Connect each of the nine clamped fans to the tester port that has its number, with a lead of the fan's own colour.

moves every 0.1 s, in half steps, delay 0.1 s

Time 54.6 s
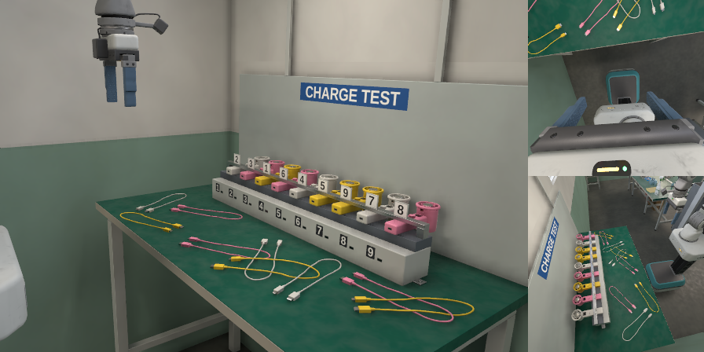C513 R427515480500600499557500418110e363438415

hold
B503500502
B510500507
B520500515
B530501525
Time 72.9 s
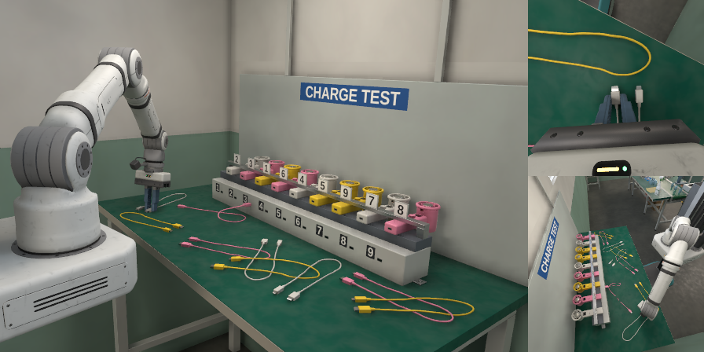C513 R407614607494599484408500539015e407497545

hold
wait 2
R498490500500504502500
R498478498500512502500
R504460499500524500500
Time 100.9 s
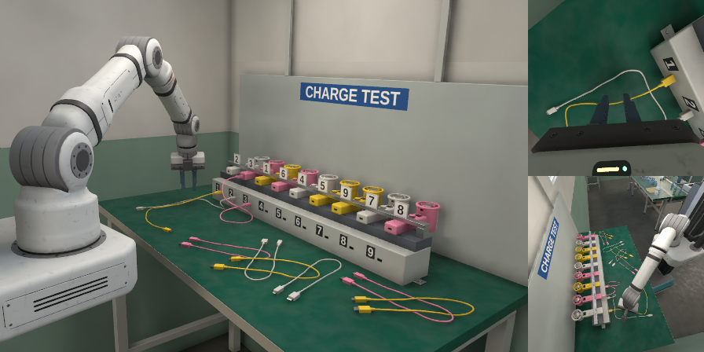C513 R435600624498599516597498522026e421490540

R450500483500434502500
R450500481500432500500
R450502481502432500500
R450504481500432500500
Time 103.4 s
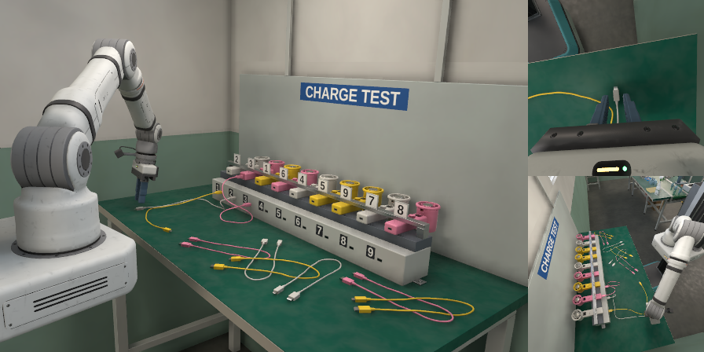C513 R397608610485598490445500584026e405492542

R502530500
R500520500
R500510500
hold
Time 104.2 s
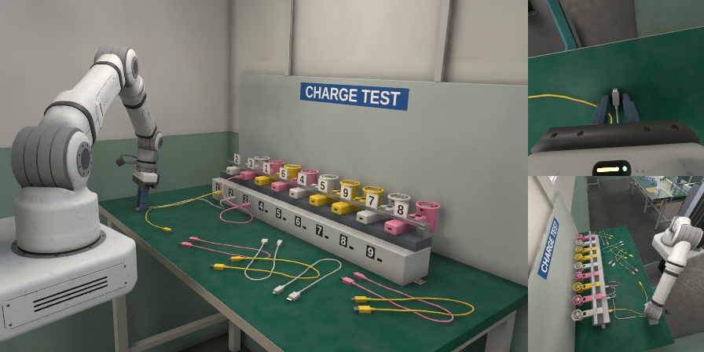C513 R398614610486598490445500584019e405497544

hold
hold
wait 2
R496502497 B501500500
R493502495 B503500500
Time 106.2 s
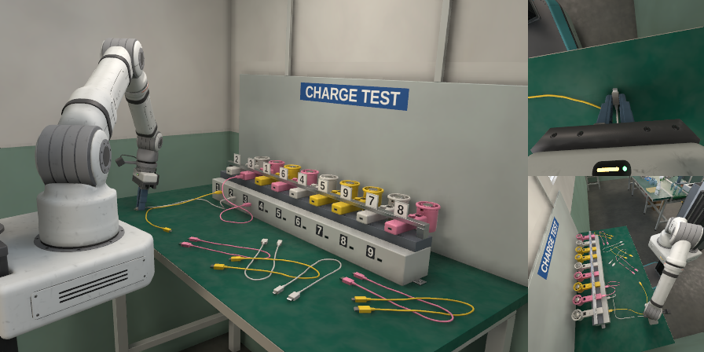C513 R398614610485598490445500584011e408491549

R502474500500514500500
R506458503500526500500
R514454504500538500500
R529462510500550500500
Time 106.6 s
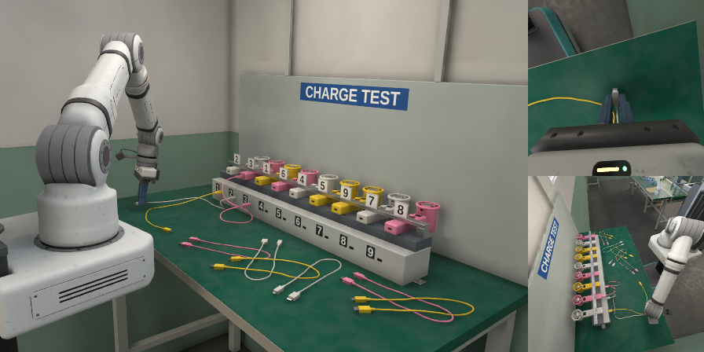C513 R398608611484599493457500590011e408488547

R544474516500560500500
R550484519500564500500
R552484520500566500500
R550482519500566500500
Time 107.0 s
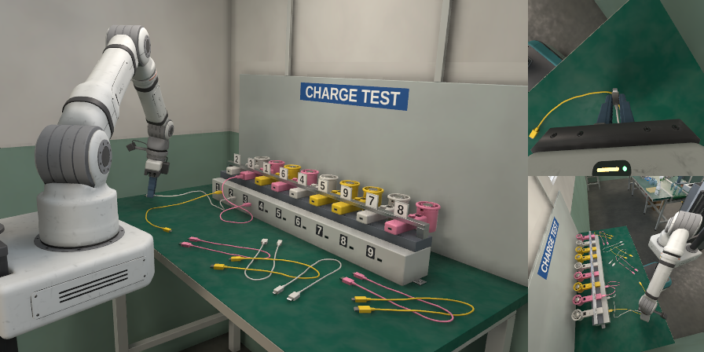C513 R406603614483599499493500600011e413483545

R552482520500568500500
R552484520500568500500
R552484518500566500500
R552484520500566500500
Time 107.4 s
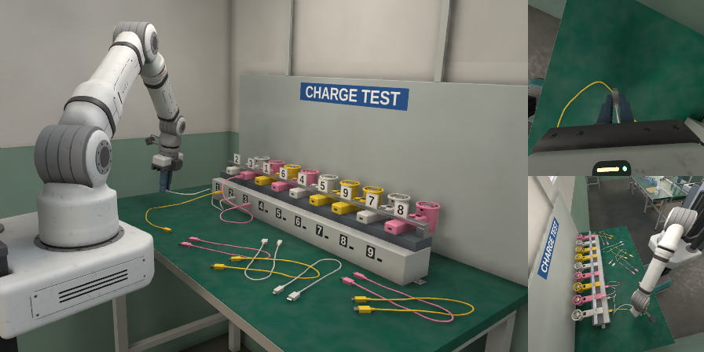C513 R416600618484599507541500591011e418482543

R552484520500566500500
R550484519500566498500
R550482519500568498500
R550482519500568500500
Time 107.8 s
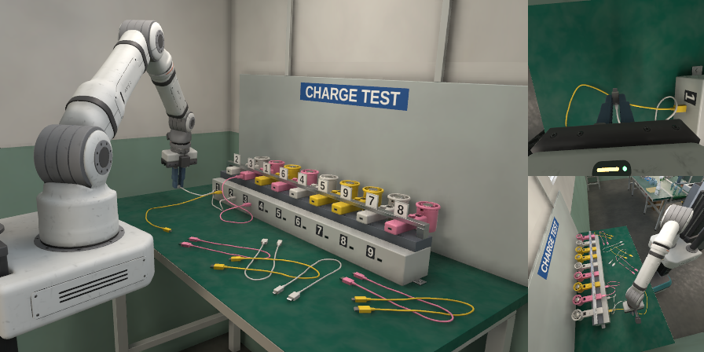C513 R428596622491599514582500558011e422481542

R552484518500566502500
R552484518498566500500
R552484520498568500500
R550484519500568500500
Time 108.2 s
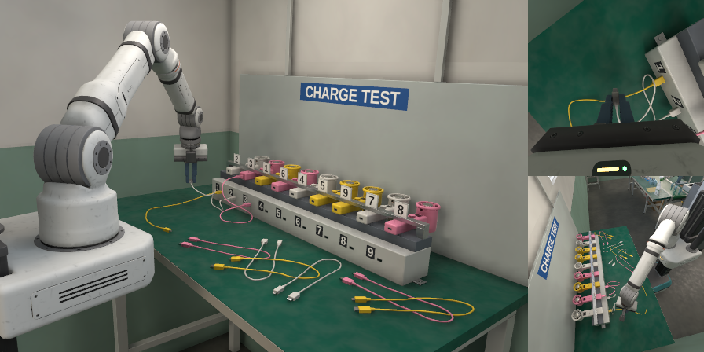C513 R439593626498599516599500513011e425481542

R550484517500568500500
R552482518500566500500
R550484519500566500500
R550484519500566500500
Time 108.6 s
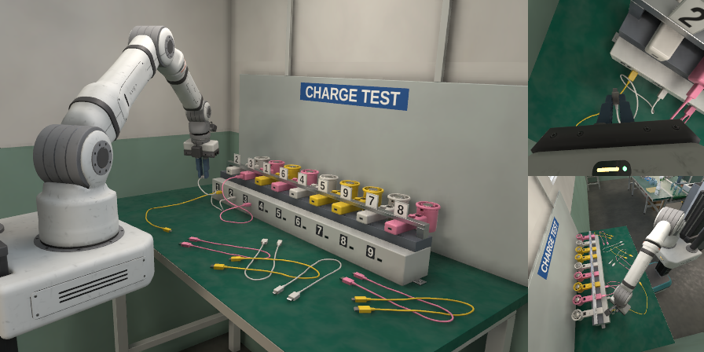C513 R450589630506599514594500465011e428484543

R550484519500564500500
R546490519500556500500
R540494520502546500500
R528500516502532500500
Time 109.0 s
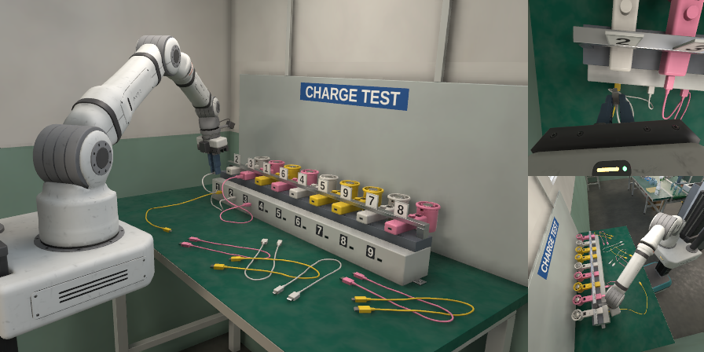C513 R460587634511599510571499429011e431489545

R518502513500520500500
R509502507
hold
hold
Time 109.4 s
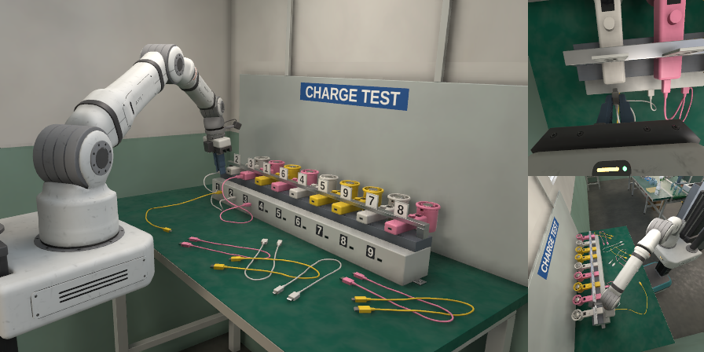C513 R463587636512599509561500421011e433494548

R500498498
hold
hold
R500500500
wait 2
R504498503500502500500
R505498505498502500500
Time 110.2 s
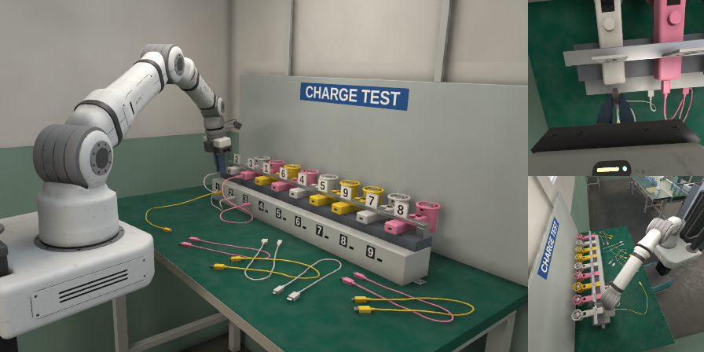C513 R463587636513599509561500421011e433494548

R507500505
R509500507
R509500505
R509500507502500498500
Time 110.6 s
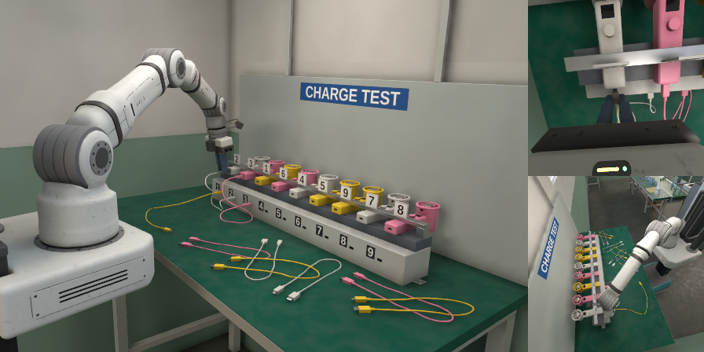C513 R465587638513599508561499420011e434497549

R511500510
R516500512503500496500
R520500515
R520500517505500495500
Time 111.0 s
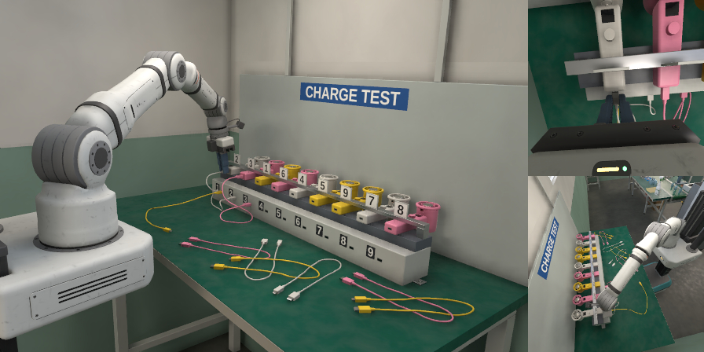C513 R466587639513599508561498420011e435499549

R518500515
hold
hold
R513500510504500499500
R507500505
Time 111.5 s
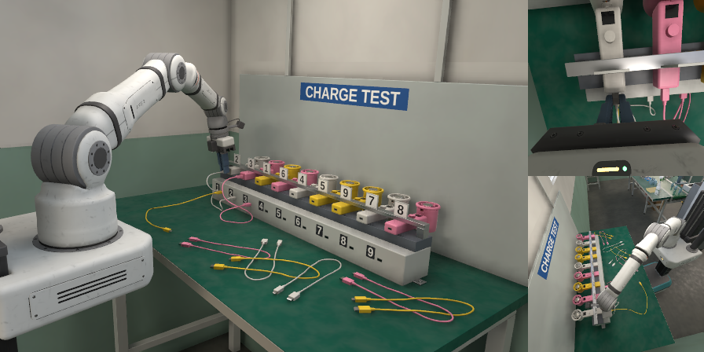C513 R466587639514599508561498420011e435500550

R502500502502500500500
R500500500
hold
hold
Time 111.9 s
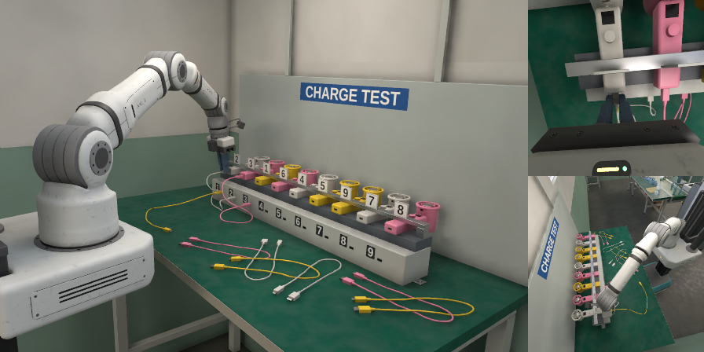C513 R466587639513599508561499420011e435498549

R500500500500500500515
hold
hold
R498498500
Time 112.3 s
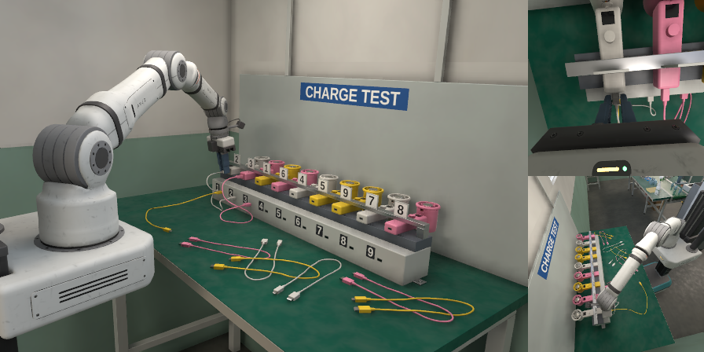C513 R466587639513599509561499420020e435498549

R498496500
R496484497
R495474493500502500500
R485472478500510500500
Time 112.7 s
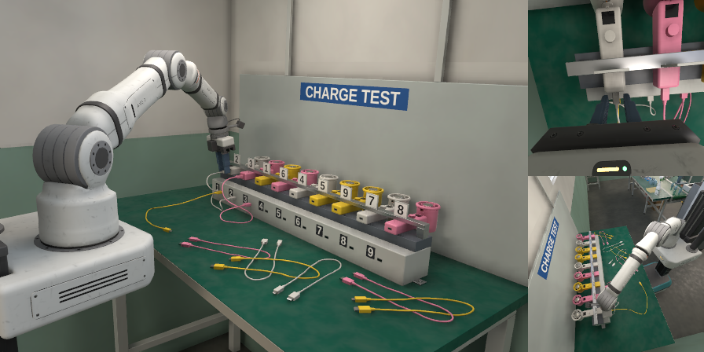C513 R466587639513599509561499420026e435497549

R476484456500518500500
R469500435500530500500
R463514418500538500500
R460522409500542500500
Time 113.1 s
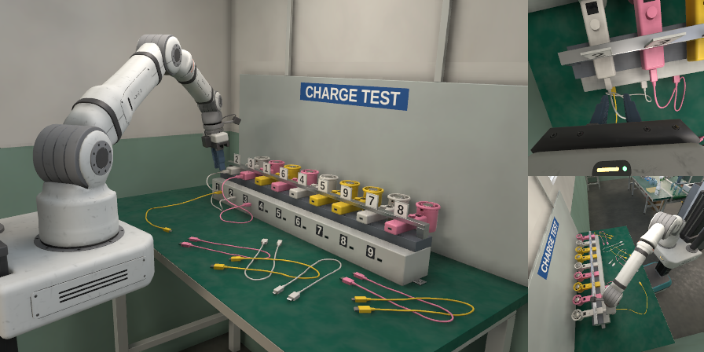C513 R462582633514599508553499415026e432487544

R457524407500542500500
R457524407500544500500
R459524407500544500500
R459526407500544502500
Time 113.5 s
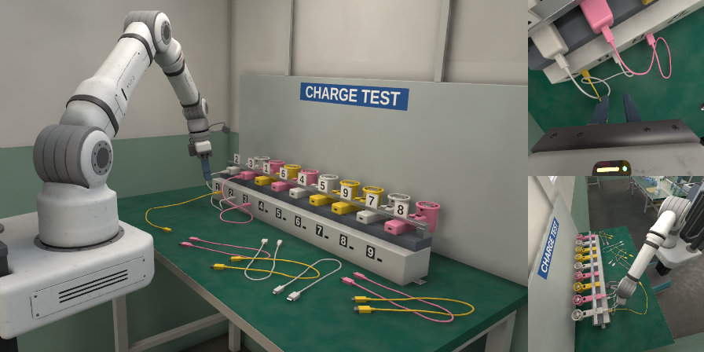C513 R453588611516599503522500402026e427474536

R457526405500544502500
R457526405498546500500
R457526407498546500500
R459528407500544500500
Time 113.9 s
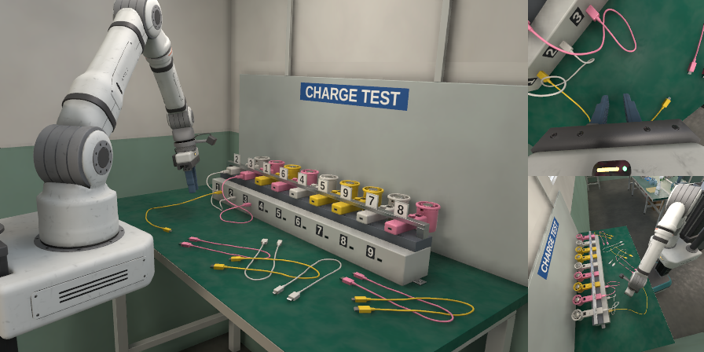C513 R444593592516599498489500401026e423467530

R459528407500544500500
R460526411500542500500
R461524418500540500500
R469524433500536500500
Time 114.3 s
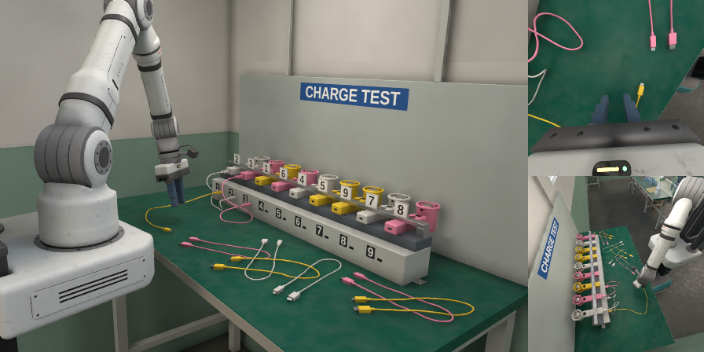C513 R435599573516599493459500409026e419463526

R479524450498530500500
R488526474498520500500
R495524491500512500500
R500514498
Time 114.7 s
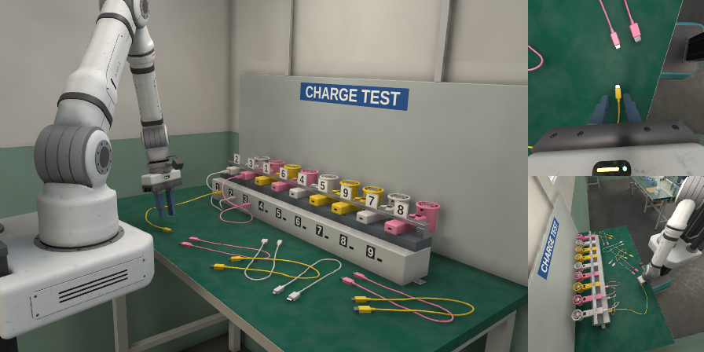C513 R431603562514598490442500419026e417463526

hold
R500500500
hold
R500502500
R500510500
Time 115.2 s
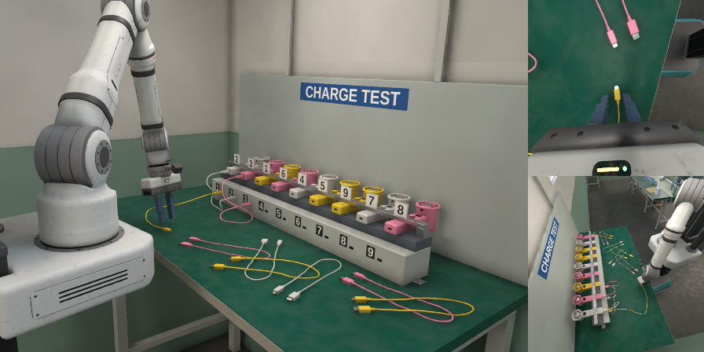C513 R431606562514598490439500421026e418464528

R498520500
R496530499
R498534498500498500500
R500528498
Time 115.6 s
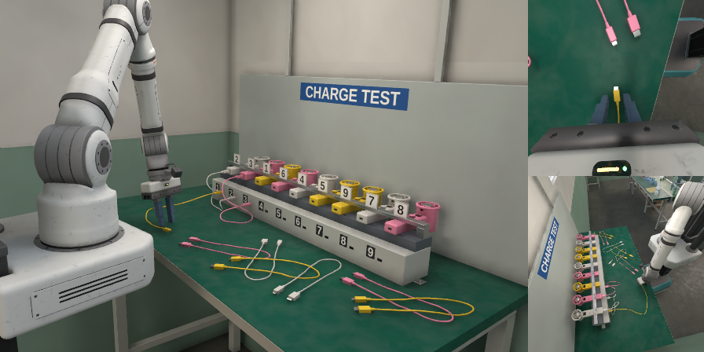C513 R430609562514598490439500421026e418466530

R500520500
R500510500
hold
R500504500500500500474
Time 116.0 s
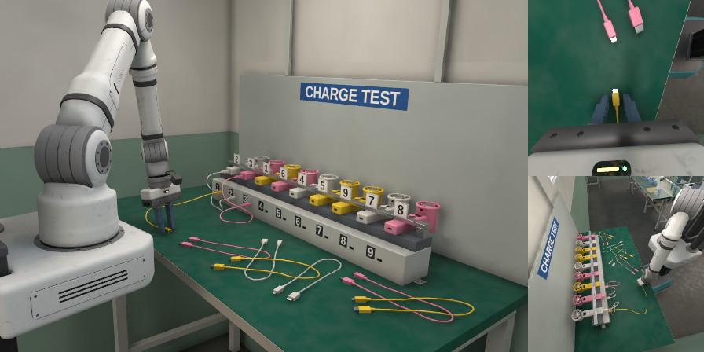C513 R430613561514598490440500420026e418469533

hold
hold
hold
hold
R503504505
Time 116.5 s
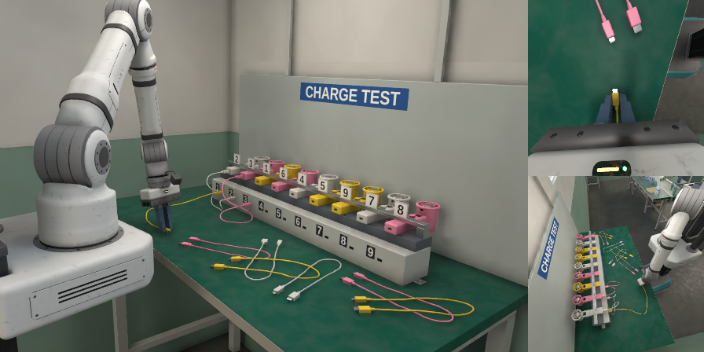C513 R430613561514598489440500420012e418469533

hold
hold
R502494502500496500500
R504480503500488500500
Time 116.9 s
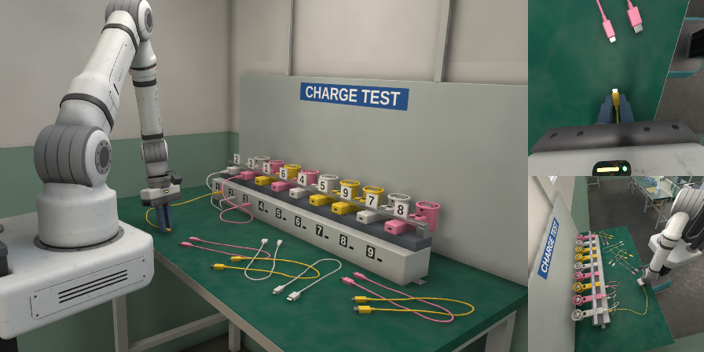C513 R430613561514598489440500420011e418469533

R507460505500480500500
R515448508500472500500
R539448526500464500500
R563454541500458500500
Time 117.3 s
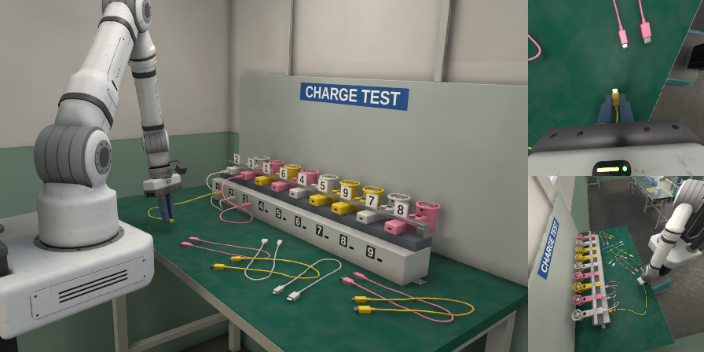C513 R432605563515599492454500411011e418464528

R577458552500456500500
R583460554500454500500
R585462557502454500500
R585466557500454500500
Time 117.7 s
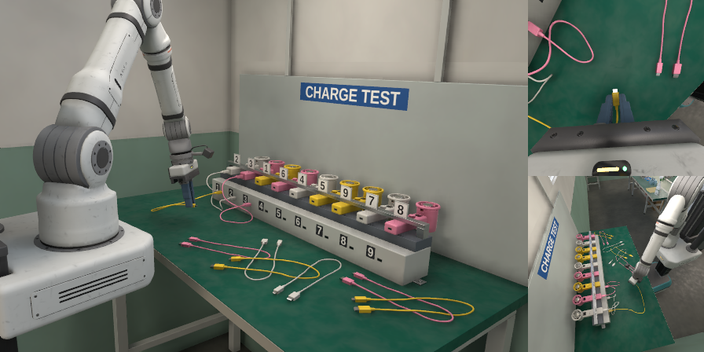C513 R448597574516599497484499401011e425462524

R587470557500454500500
R587474557500454500500
R589478557500454500500
R587480559500452500500
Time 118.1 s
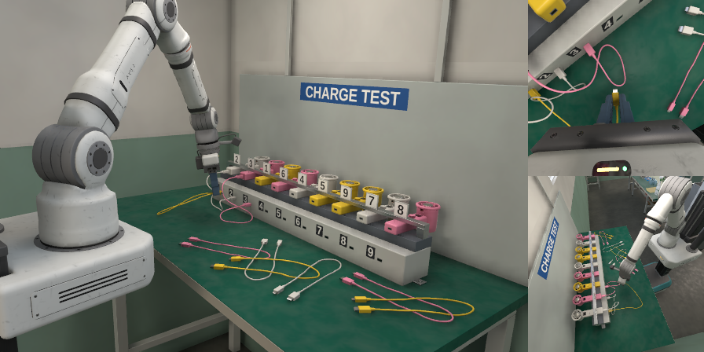C513 R466591585515599502517500401011e434464524

R583480556500454500500
R579480552500458500500
R566486544500464500500
R549494535502468498500
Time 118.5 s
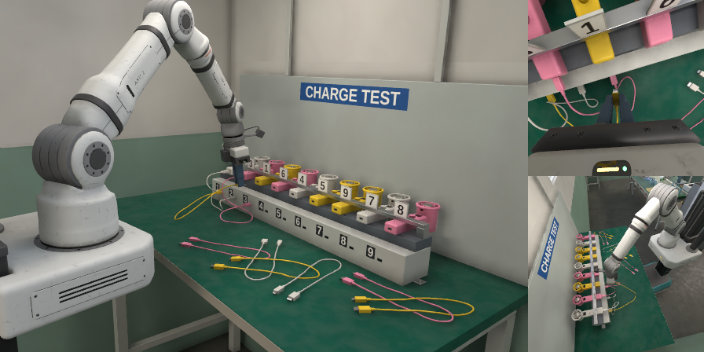C513 R483587597513599506546500411011e442470527

R533498525502476498500
R520500515500484500500
R509500505500492500500
R502502500
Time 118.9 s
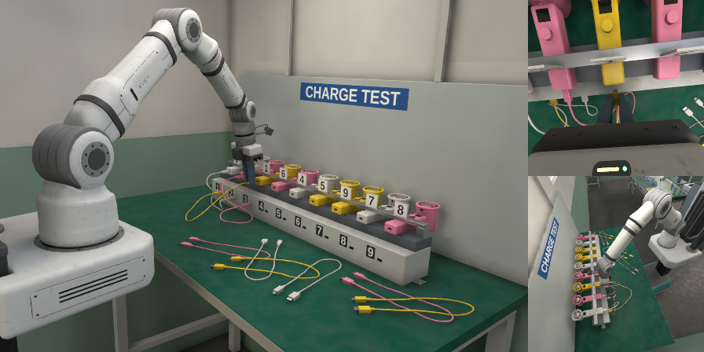C513 R490587602512599509560500420011e447475529

hold
hold
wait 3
R502500502500498498500
R505500505499498496500
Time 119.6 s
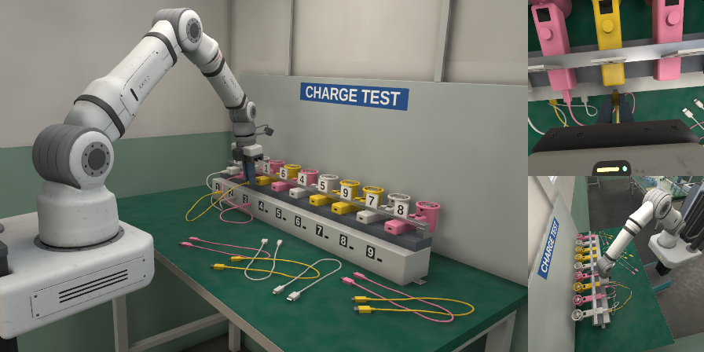C513 R490587602512599509560500420011e447475529

R507500505
R507500505500500498500
R509498505
R509498507
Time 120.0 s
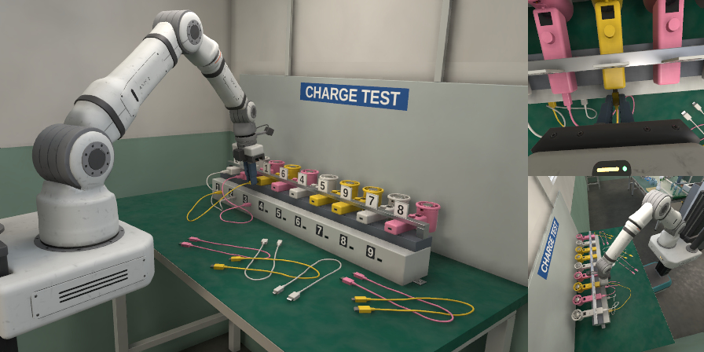C513 R491587603514599509561499421011e447476530

R513500510502500498500
R516500512503500496500
R520500515505500495500
R524500518
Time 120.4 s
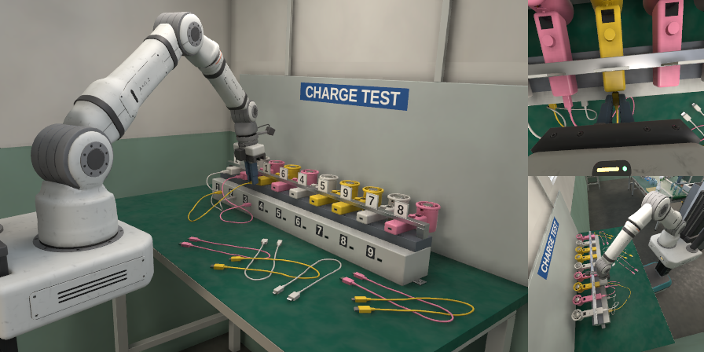C513 R492587603514599508561498420011e448477531

hold
hold
R518500515
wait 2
R513500510503500496500
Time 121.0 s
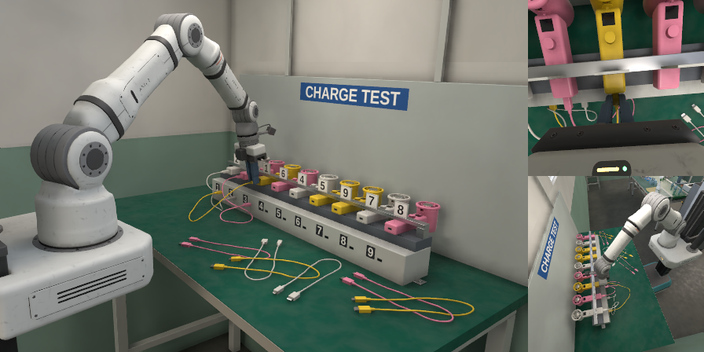C513 R493587604514599508561498421011e448478531

R505500505
R502500502502500498500
R500500500
R498500500500500500500
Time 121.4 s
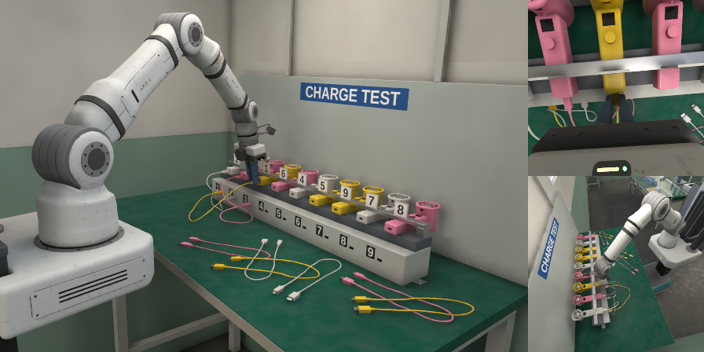C513 R493587604514599509561498421011e448477531

hold
hold
R498500500500500500515
hold
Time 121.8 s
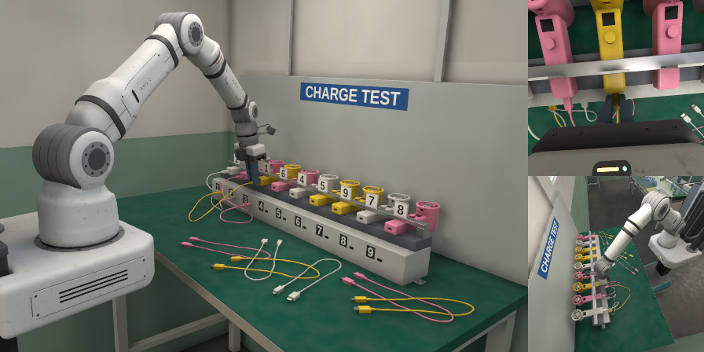C513 R493587604514599509561498421011e448477531

hold
hold
R500496500500500502504
R498484498
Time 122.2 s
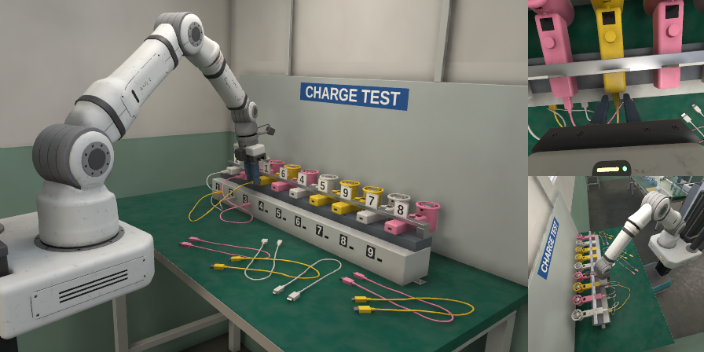C513 R492587604514599509561498421030e448477531

R497472493
R500468474500494498500
R503474452500486498500
R511494427500478500500
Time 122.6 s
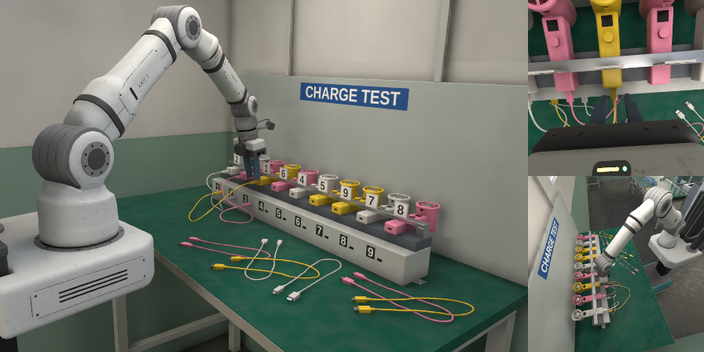C513 R492583602514599509562498421030e447473528

R515514411502472500500
R518530404500470500500
R518536404500470500500
R518538406500470500500
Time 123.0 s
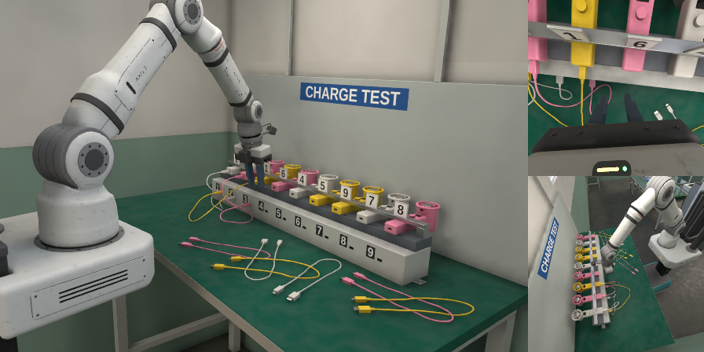C513 R495585582512599512577499436030e449466519

R518540406500470500500
R518538404500468500500
R518540404500468500500
R518540406500470500500
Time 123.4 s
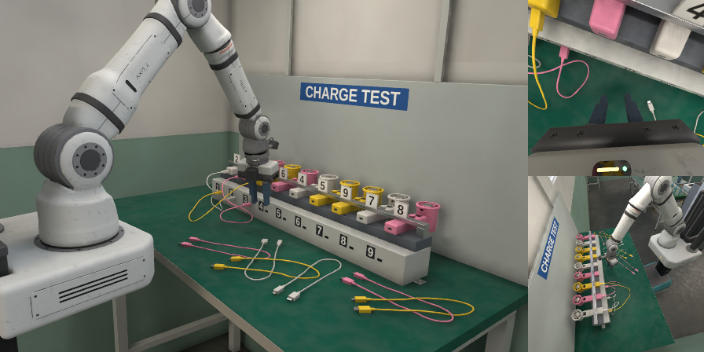C513 R499593562508598515589500455030e454463511

R515538411498472500500
R512534427498474500500
R510532445500478500500
R507530469500484500500
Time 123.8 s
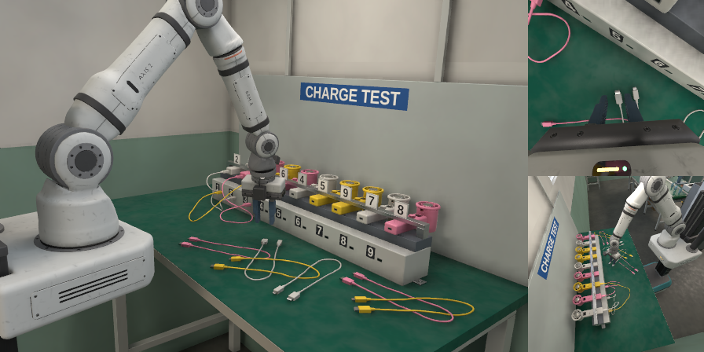C513 R501601545505598517596500473030e461463505

R502526486500490500500
R500514498500494500500
R500506500
hold
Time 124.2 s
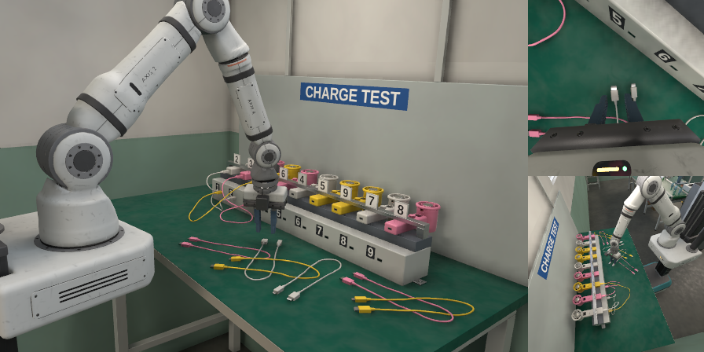C513 R502605543503598517598500480030e465466504

hold
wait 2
R498508500
R496520497500498500500
R494530497
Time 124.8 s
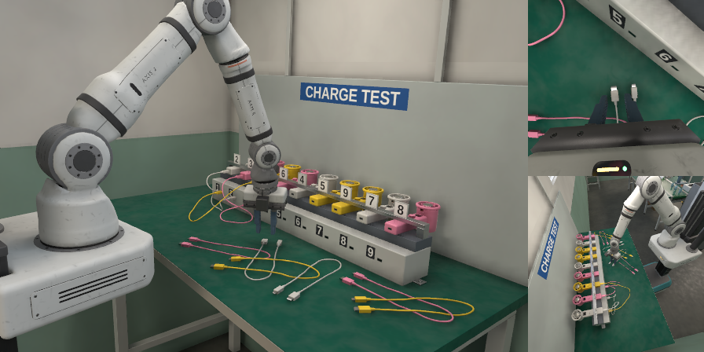C513 R502606543503598517598500480030e465466505

R494534497500496500500
R496530499
R500522500
hold
